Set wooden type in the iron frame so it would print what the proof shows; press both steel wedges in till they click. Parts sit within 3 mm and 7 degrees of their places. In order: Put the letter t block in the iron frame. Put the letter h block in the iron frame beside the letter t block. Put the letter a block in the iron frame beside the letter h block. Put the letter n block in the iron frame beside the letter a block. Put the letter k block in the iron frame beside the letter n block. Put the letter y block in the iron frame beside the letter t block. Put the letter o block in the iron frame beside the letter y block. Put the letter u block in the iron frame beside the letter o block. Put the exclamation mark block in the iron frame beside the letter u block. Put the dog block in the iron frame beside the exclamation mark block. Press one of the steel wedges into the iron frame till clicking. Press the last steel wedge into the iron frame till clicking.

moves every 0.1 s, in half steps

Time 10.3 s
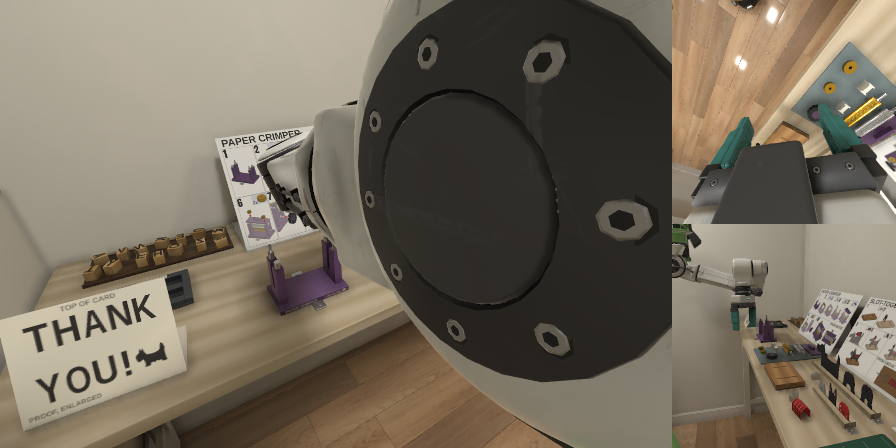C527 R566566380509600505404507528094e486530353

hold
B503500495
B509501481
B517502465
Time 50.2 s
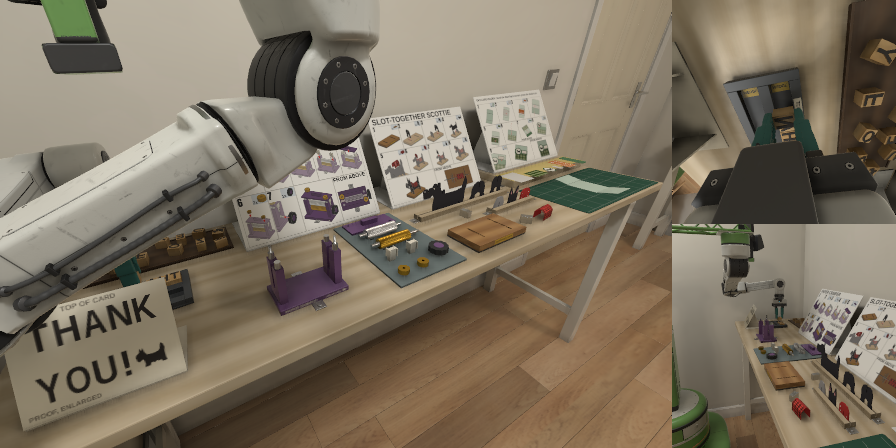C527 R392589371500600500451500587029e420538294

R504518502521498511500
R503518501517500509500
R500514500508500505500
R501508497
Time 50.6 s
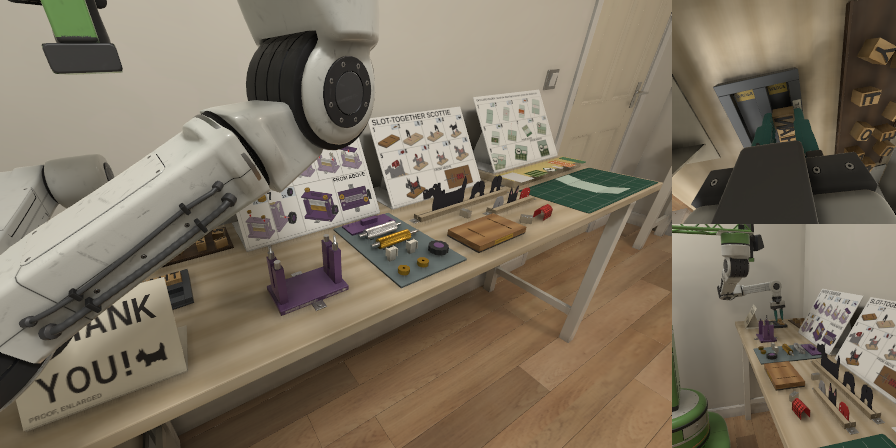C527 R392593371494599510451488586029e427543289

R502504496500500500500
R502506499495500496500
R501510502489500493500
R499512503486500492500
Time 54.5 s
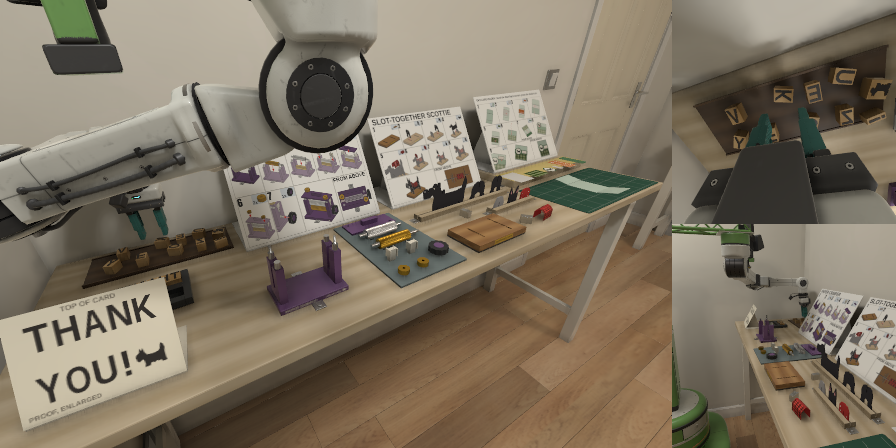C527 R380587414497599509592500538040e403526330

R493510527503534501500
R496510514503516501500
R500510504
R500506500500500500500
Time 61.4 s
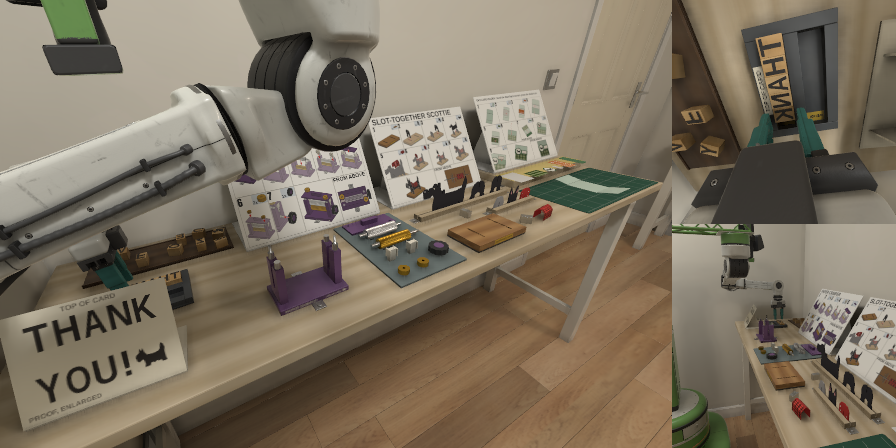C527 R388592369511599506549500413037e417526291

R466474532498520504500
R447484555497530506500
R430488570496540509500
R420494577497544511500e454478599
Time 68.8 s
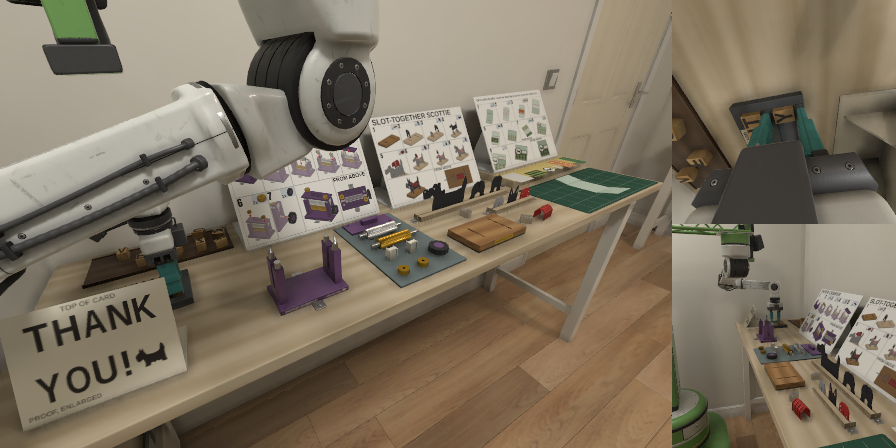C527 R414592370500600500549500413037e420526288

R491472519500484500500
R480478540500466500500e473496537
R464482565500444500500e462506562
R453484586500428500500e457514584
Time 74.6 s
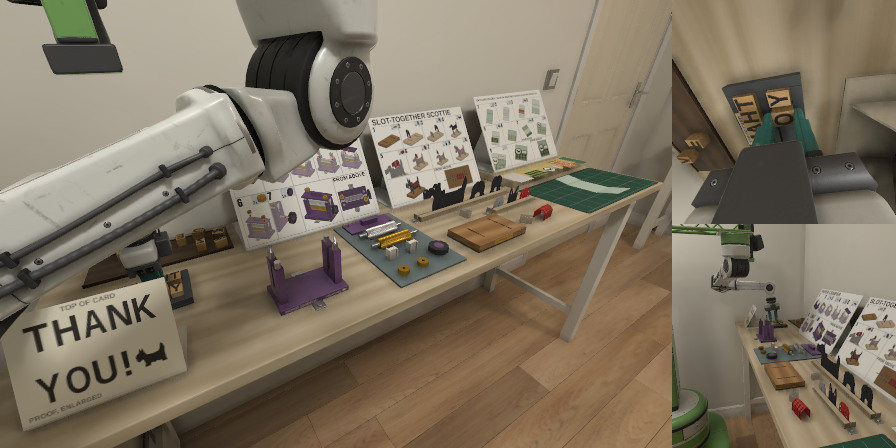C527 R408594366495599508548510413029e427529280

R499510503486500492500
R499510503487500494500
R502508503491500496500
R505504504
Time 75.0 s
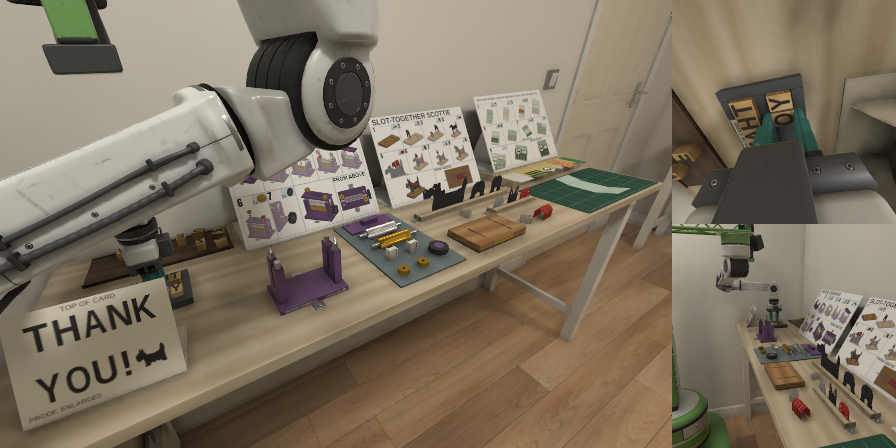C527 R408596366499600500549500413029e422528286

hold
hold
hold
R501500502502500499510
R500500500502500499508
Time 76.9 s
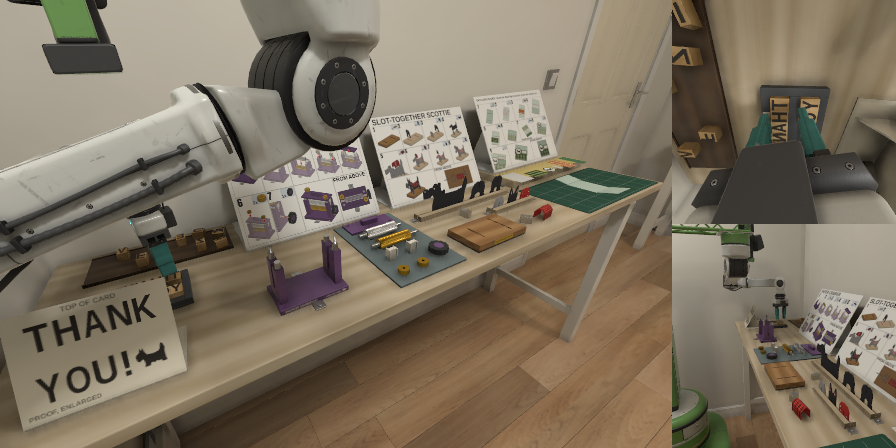C527 R407587381503600503571500429040e416527294

R483488624511434491500e459528596
R484490626510432494500
R483496624511432496500
R481500625512432497500
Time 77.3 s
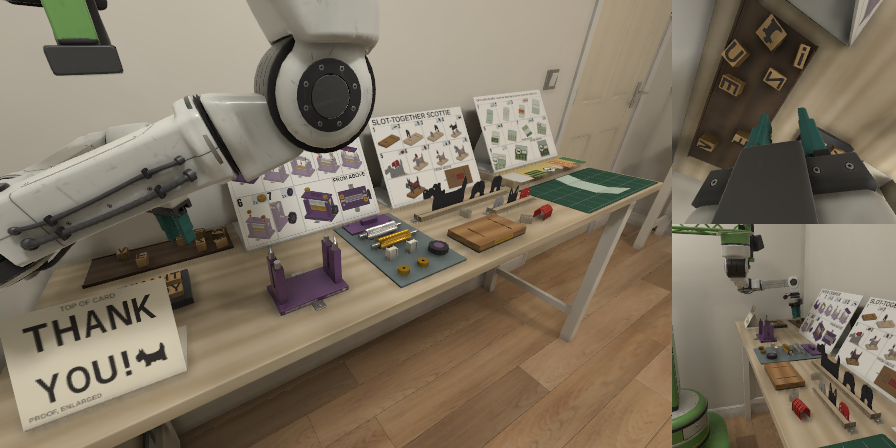C527 R403586408504599513596499473040e408533315

R479506626513432499500e485518593
R479510622514436501500
R482512595513448502500
R487512564508464502500
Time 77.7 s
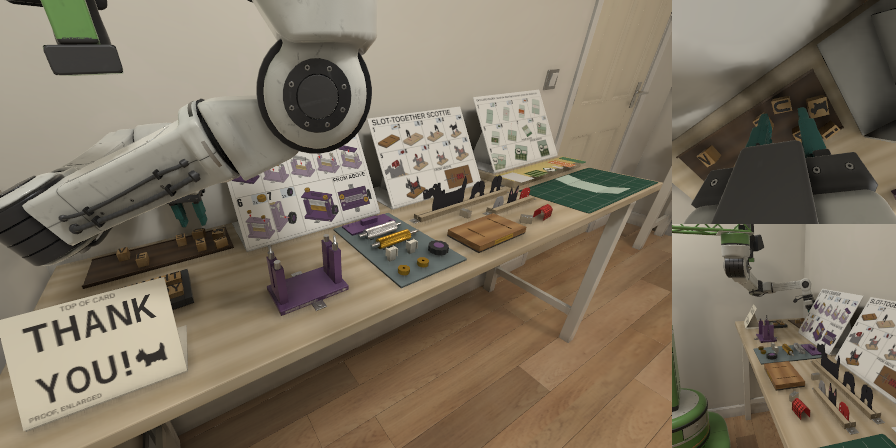C527 R399588431498598522599499515040e406537334

R492512533504480502500
R497512511
R500508500
hold
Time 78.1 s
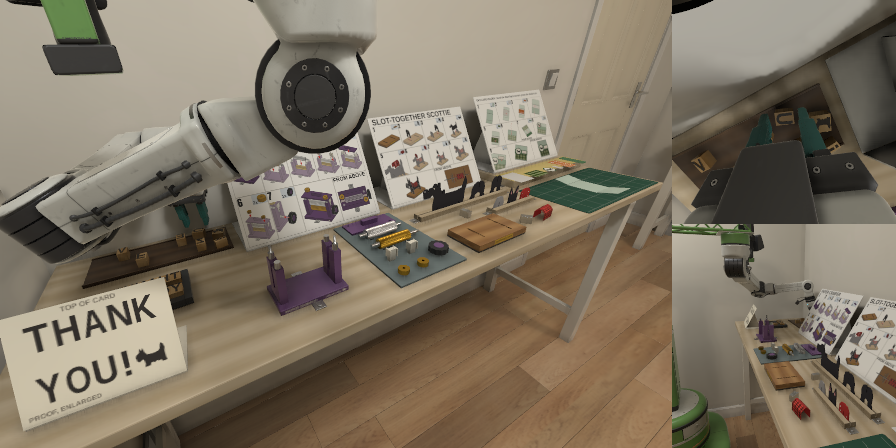C527 R398590434496597522598500521040e407539338

hold
hold
hold
R499508498503506501500
R499516498504512502500
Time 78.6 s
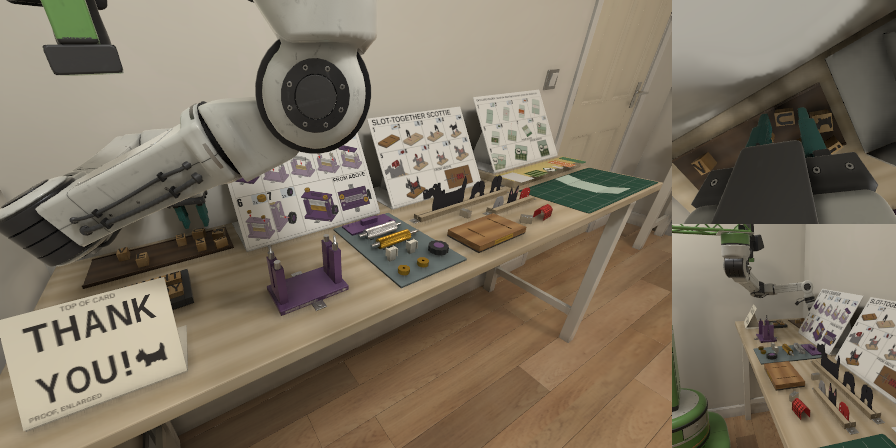C527 R398591433496597523598500519040e407539337

R500522500
R501522502500504500481
R500514500
R500504500
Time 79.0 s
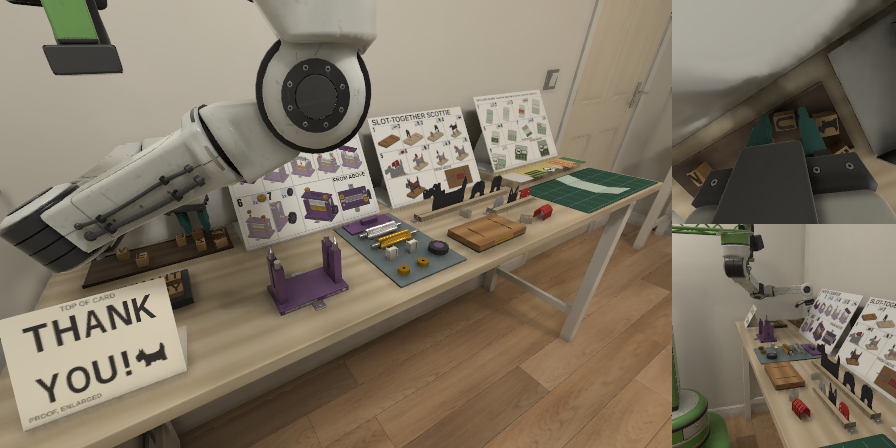C527 R398595433496597524599500514036e408542337

R500500500
hold
hold
Re497492502
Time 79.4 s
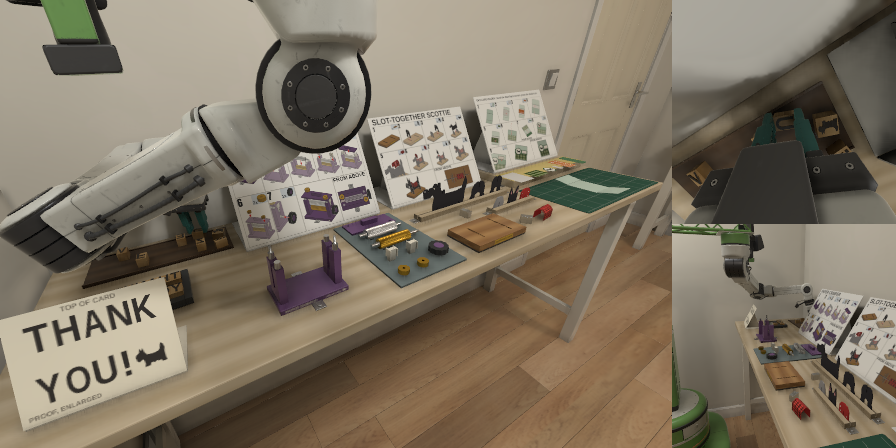C527 R398595433496597524599500514029e408542337

Re488472500
Re483456499
Re482450501
Re483450503
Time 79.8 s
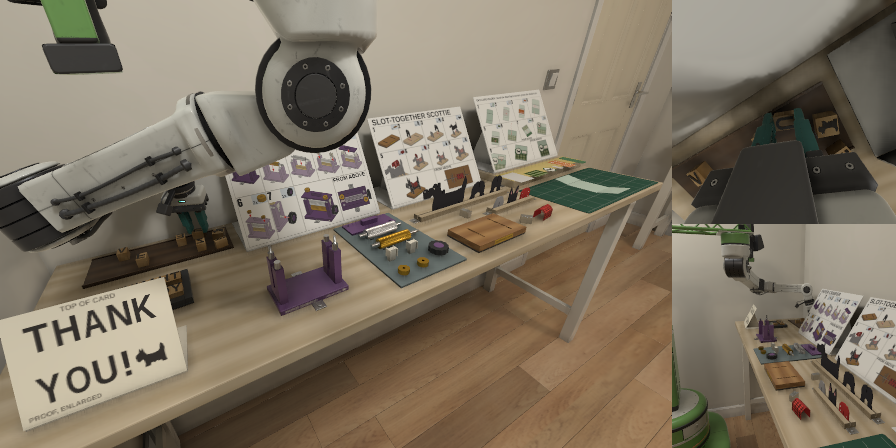C527 R398595433496597524599500515029e405534337

Re486454504
hold
hold
hold
R500490500
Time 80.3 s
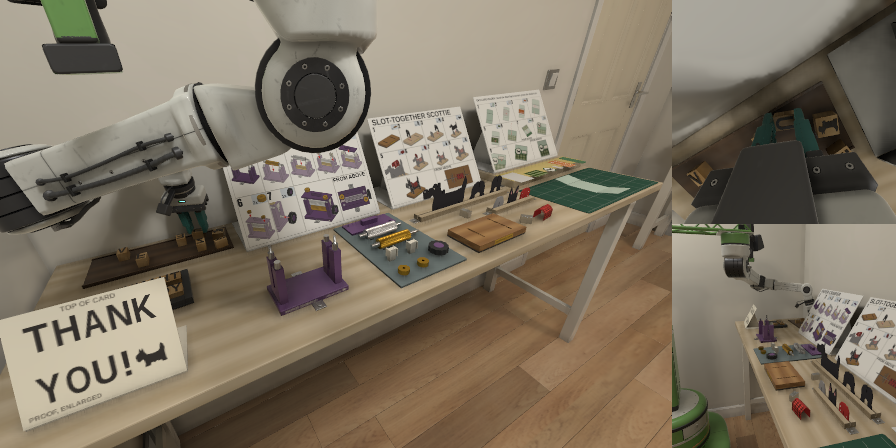C527 R398595433496597524599500514029e403528337

R500476500
R500462500
R501456497500498500500e494472497
R501468486500488500500e495474487
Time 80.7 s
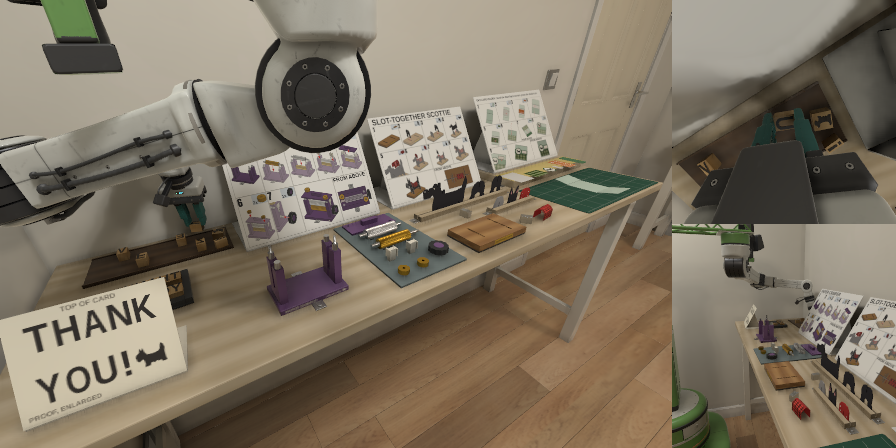C527 R398588433496597524599500515029e402524337

R501482469500474500500
R502488448500456500500
R503486426499442498500
R504488412499430498500
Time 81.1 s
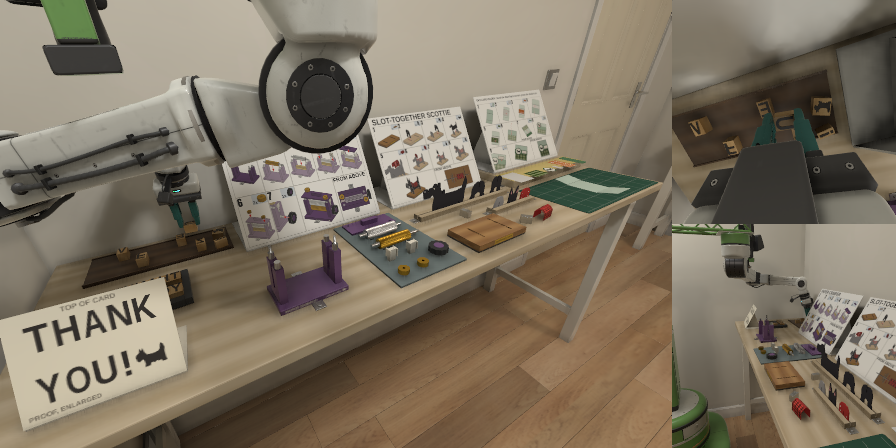C527 R398585425490597523592500539029e403522327

R505490402499422498500e513492425
R506494396499418498500e517494427
R505496395497418499500
R506500396497418499500
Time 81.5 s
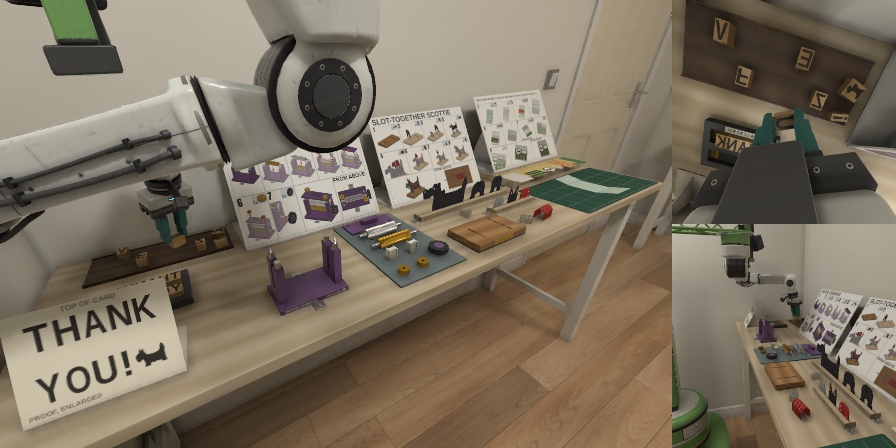C527 R399583403480597514555499583029e407521311

R508502395500418500500
R508506395500418500500e533512434
R509508397497418499500
R508510404497424499500
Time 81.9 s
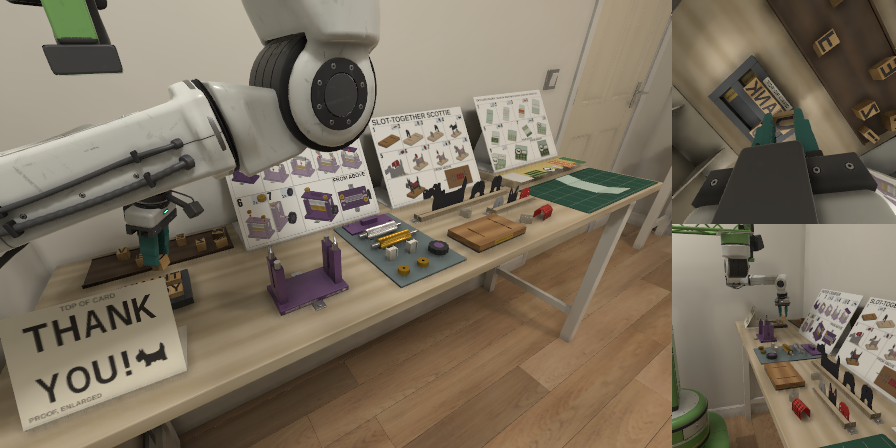C527 R401584378476597498490500599029e414525297

R508512416499434498500
R506512436499450498500
R505510457500466500500
R502512480500482500500
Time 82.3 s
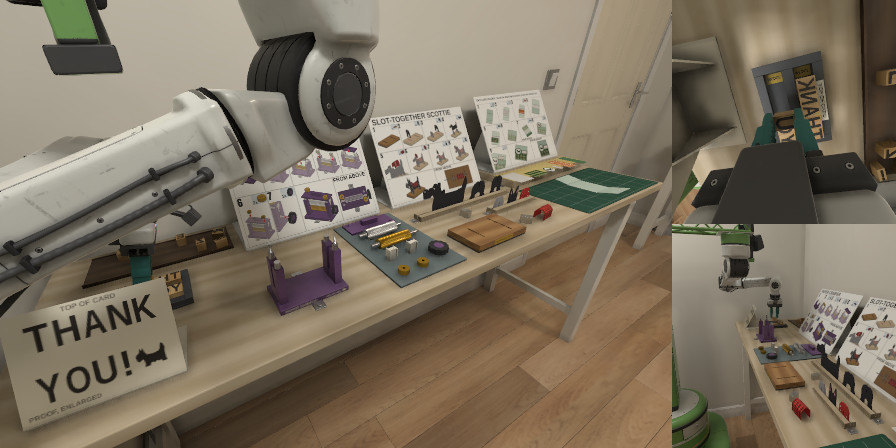C527 R402587364479597489453500588029e421530288

R500512493e502500499
R500508500e498496504
hold
hold
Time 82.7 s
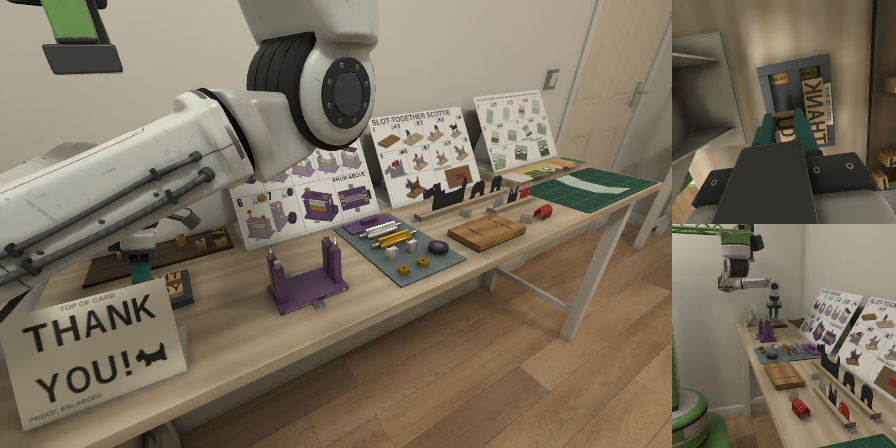C527 R402588363480597488450500587029e421530288

hold
hold
R502506499510500506500
R502514499519502512500
R502516499515502510500
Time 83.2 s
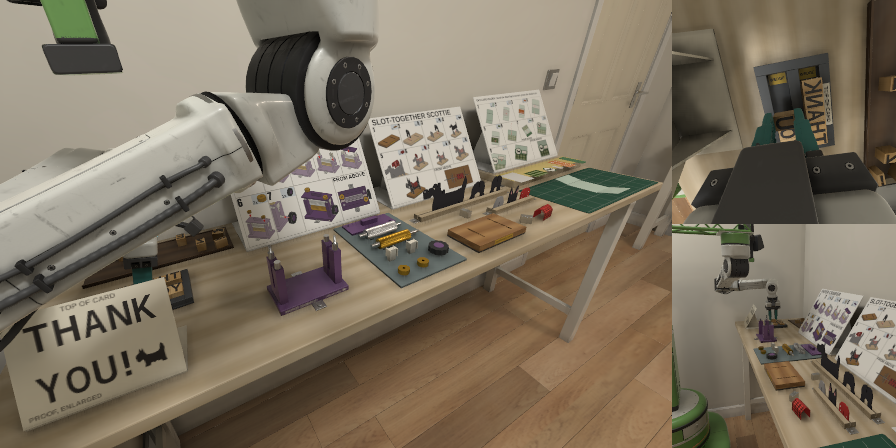C527 R403590363475597495451492587029e426532283

R500514500508500505500
R502508499
R502504496500500500500
R502506499494500497500
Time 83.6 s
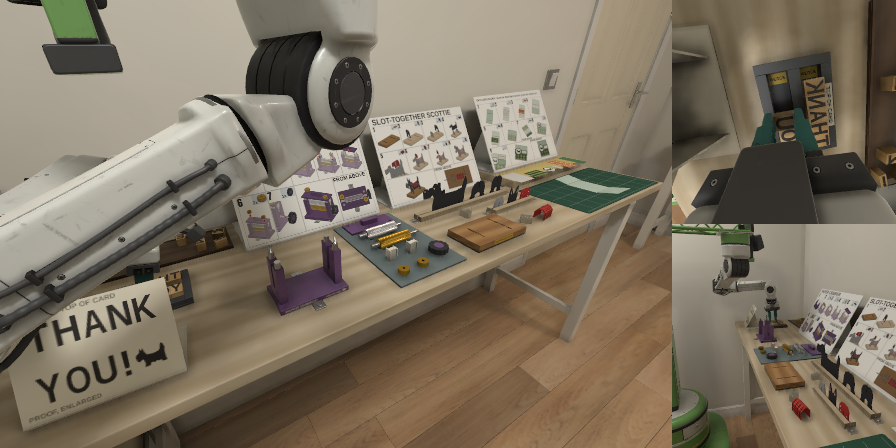C527 R403592363473596498451488586029e428534281

R501508502489500493500
R499510503486500492500
R499510503487500494500
R502508503492500495500
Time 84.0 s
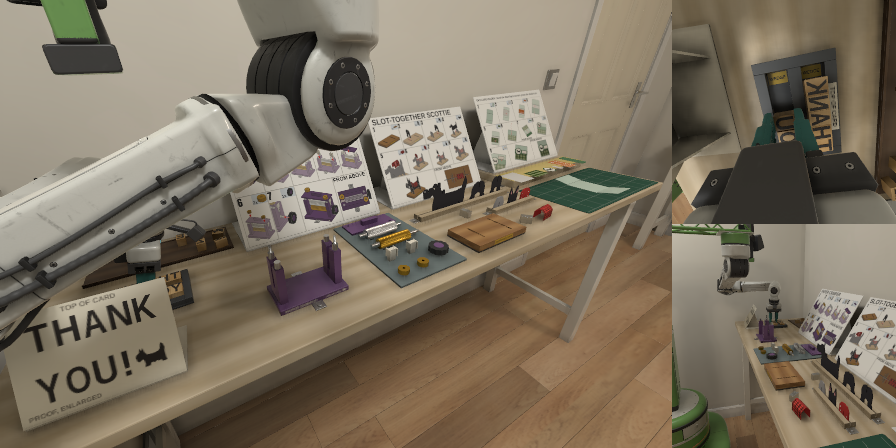C527 R403595363479597489451499587029e423534287

R505504504
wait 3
R500500500500500500510
R500500500500500500508
hold
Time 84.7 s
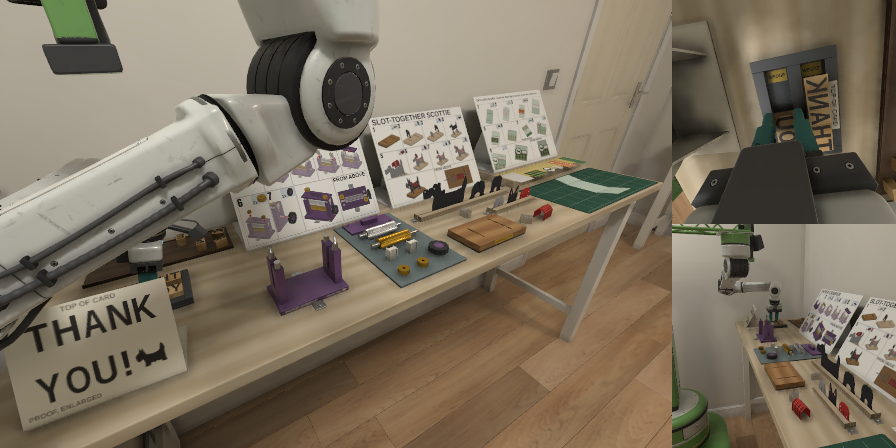C527 R403595364479597488451500587029e423534288

hold
hold
hold
hold
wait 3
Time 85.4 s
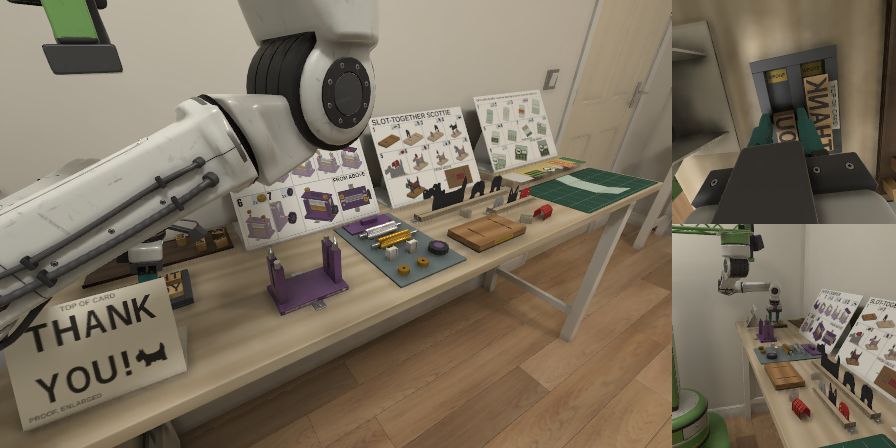C527 R403595364479597488451500587037e423534288

Re491480501
Re480454502
Re475438508
Re475434508
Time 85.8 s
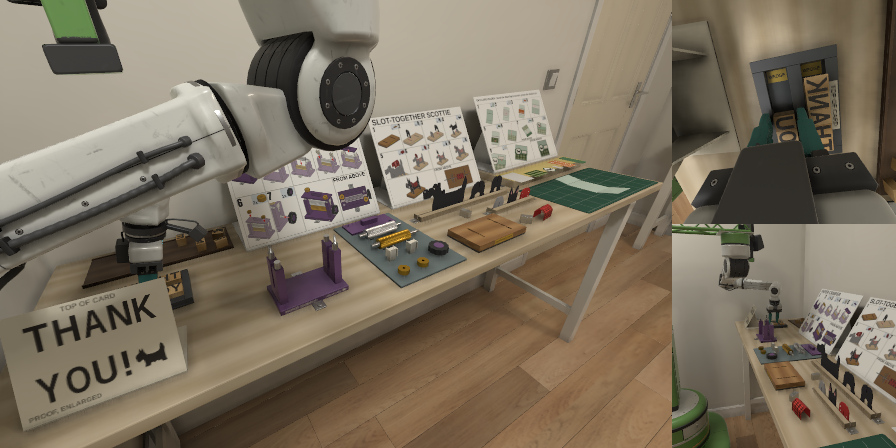C527 R403595364479597488451500587037e419526289

Re477436512
Re478436518
Re483448515
hold
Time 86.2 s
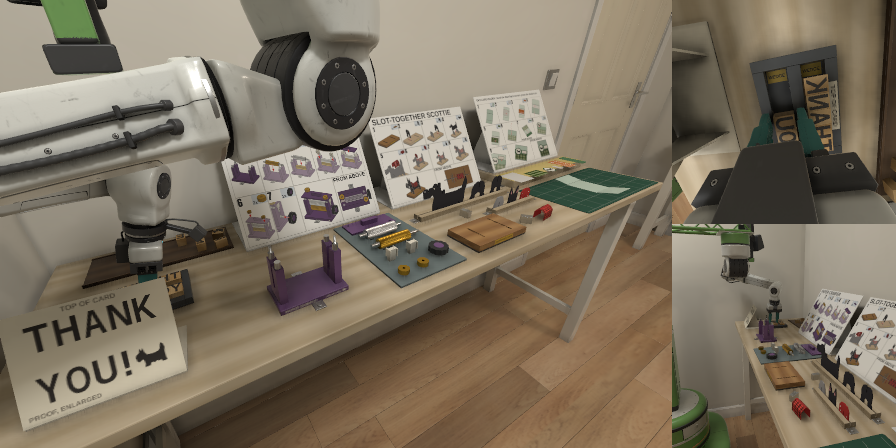C527 R403595364479597488451500587037e415513292

hold
hold
R502478499
R502460503502500499487
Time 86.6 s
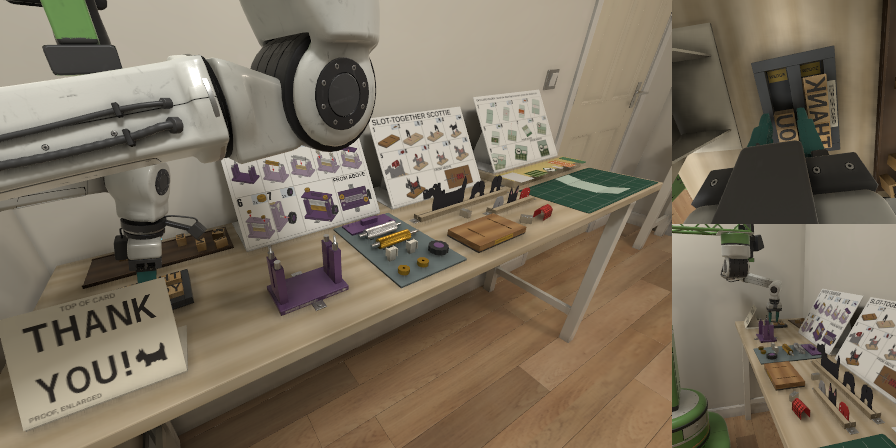C527 R403592364479597489451500587037e415512292

R505462520503498494500
R512476544506496487500e490524522
R521484571512492481500e486552539
R526486591516490476500
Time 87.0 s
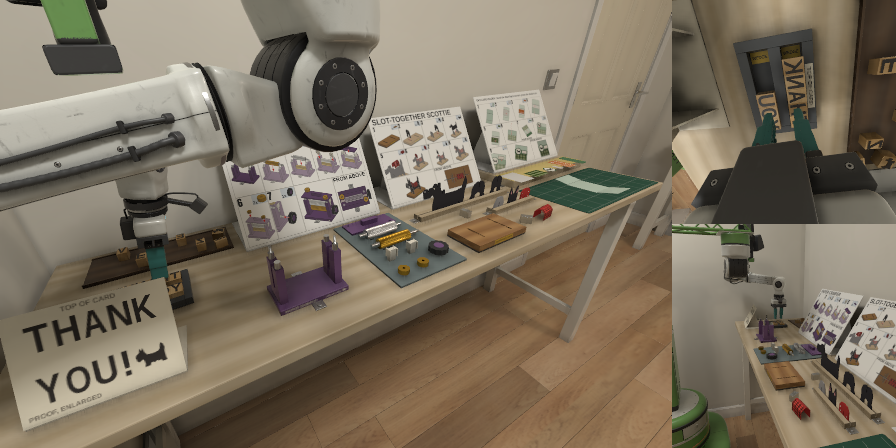C527 R406587373488599493448500585028e413515295

R528488602517490474500
R530492605517488474500
R530496605520488474500
R530500605521488476500e489544560
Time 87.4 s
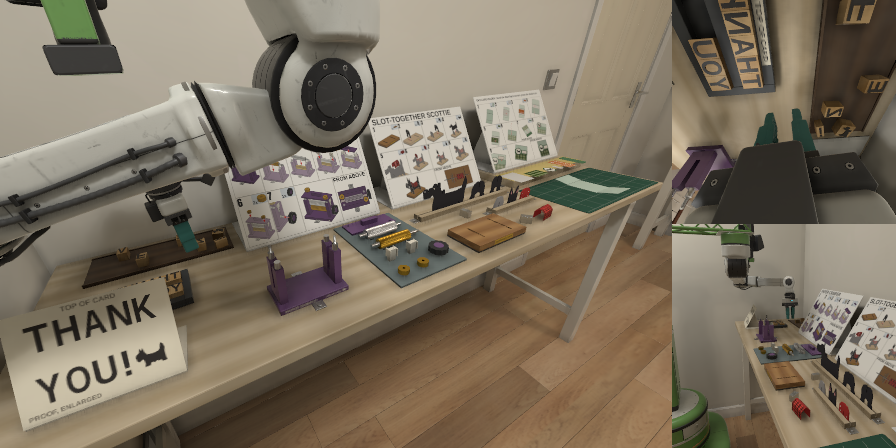C527 R413585398511599508440500580024e408525309

R527504605521488476500e493544562
R527508600521490476500e498548559
R522512580517492481500
R514512555512494488500
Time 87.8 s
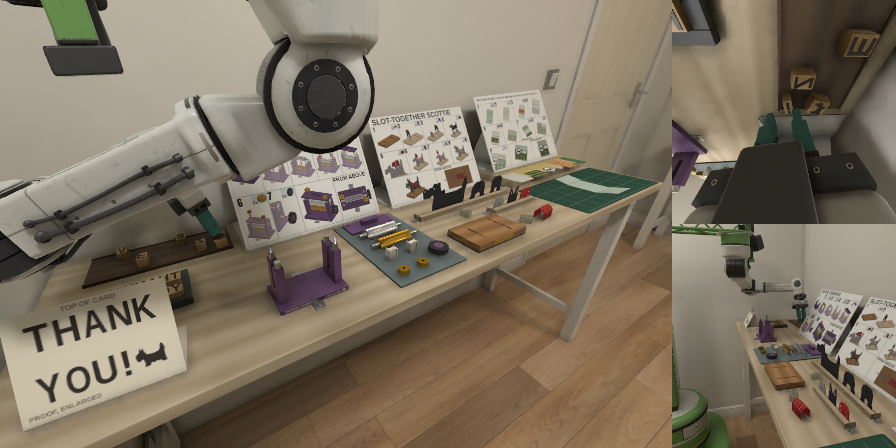C527 R418587417525595521434501575024e407535322

R506512526508496493500
R502512508503498498500
hold
hold
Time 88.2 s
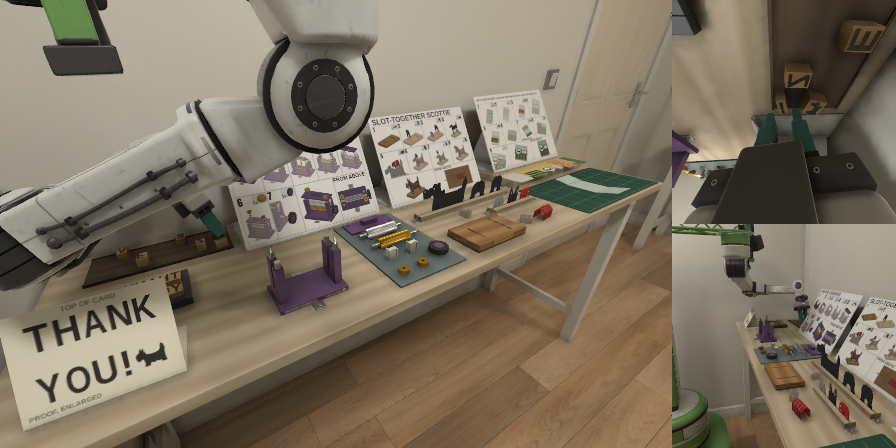C527 R419589420526594523433500575024e408538324

R500500500
hold
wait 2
R501510497500502500500
R501520495500504500500
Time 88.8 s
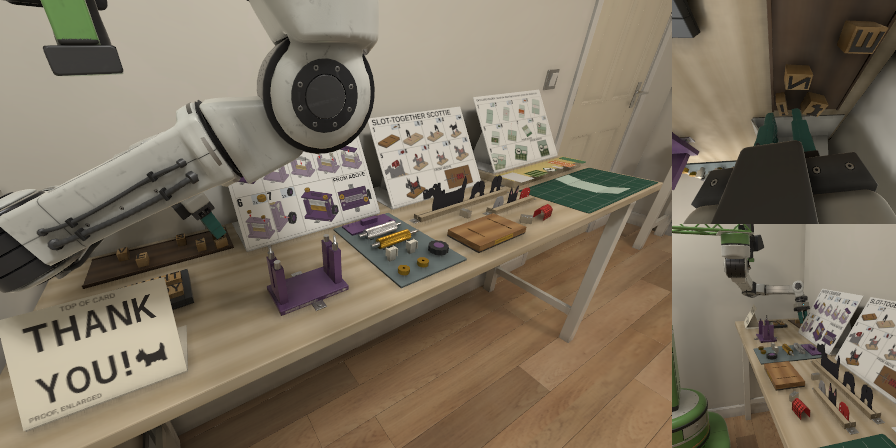C527 R419591419526594523434500575024e408538323

R500524496
R500522500501500502483
R500514500
R500504500500500500500
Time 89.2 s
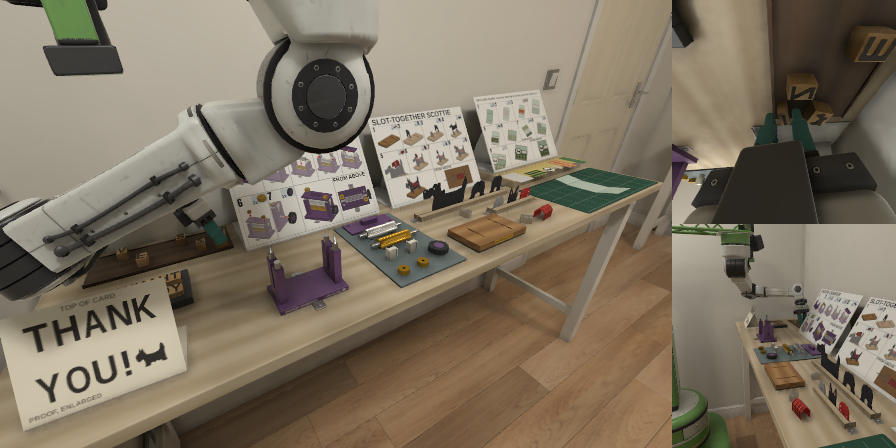C527 R419595419526594523435499576021e410541323

R500500500
hold
hold
R500500500500500500511
hold
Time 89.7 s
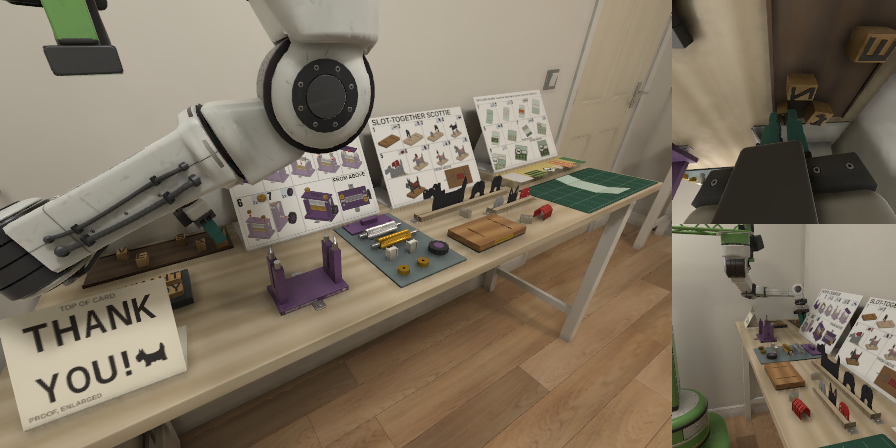C527 R419595419526594523435500576013e410541323

hold
hold
R500498500
R500486500
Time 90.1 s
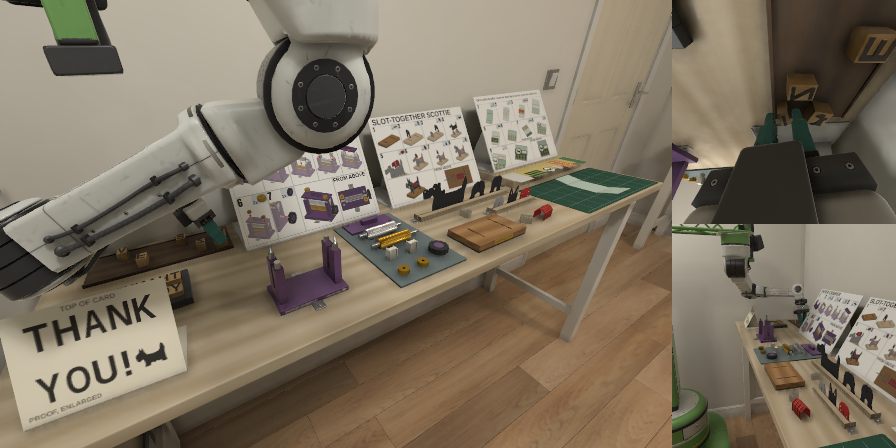C527 R419595419526594523435500576024e409541323

R500474500
R500474500e493482500
R502480499
R503488501
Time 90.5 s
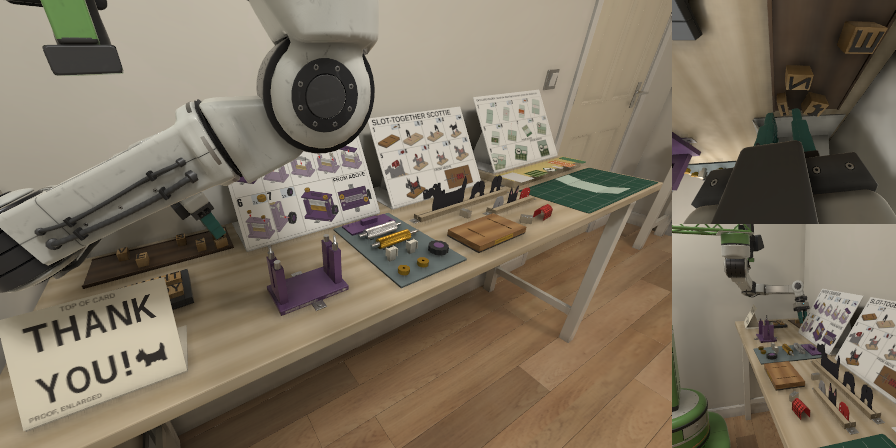C527 R419590419526594523435500576024e408538323

hold
hold
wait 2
R499510498499502498500
R499520498
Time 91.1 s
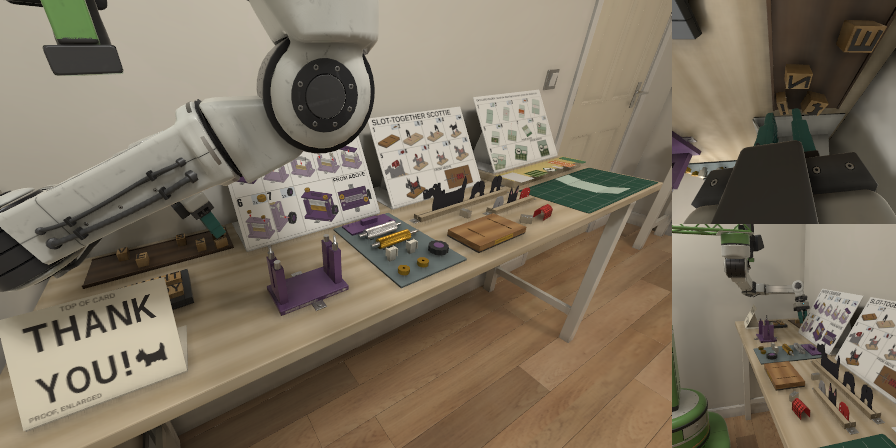C527 R419590419527594523435500576024e408538323

R500524500
R500522500500500500483
R500514500
hold
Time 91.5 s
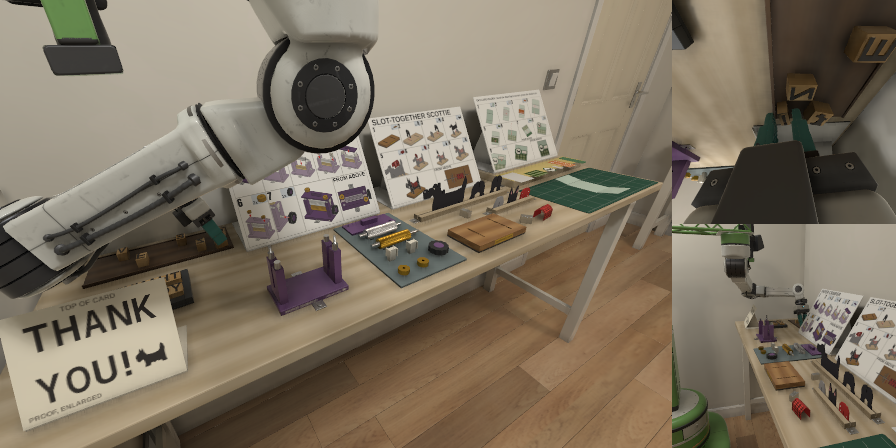C527 R419595419528594522435501576022e409541324

hold
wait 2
R500500500500500500511
hold
hold
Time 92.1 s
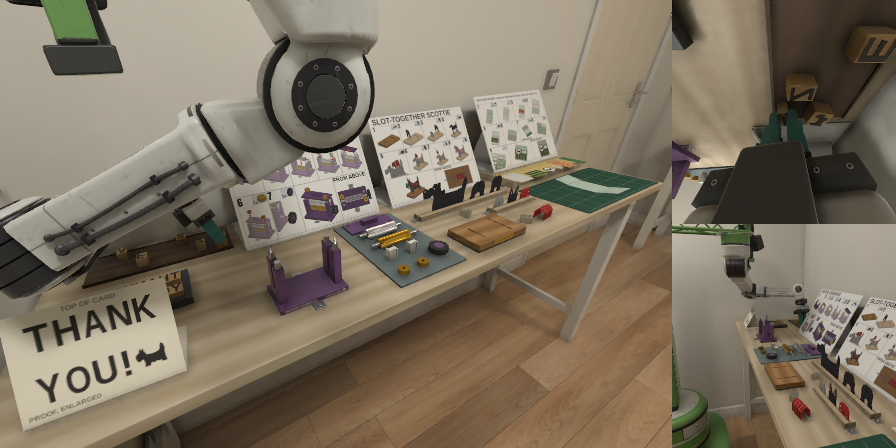C527 R419595419528594522435501576013e409541324

hold
hold
hold
R502496499
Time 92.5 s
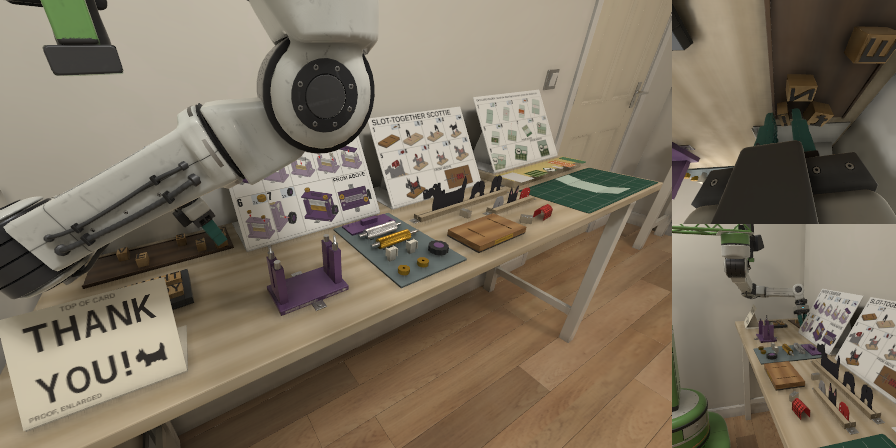C527 R419595419527594522435501576024e409541324

R502486499
R500476500
R500474500501500502500
R500478500
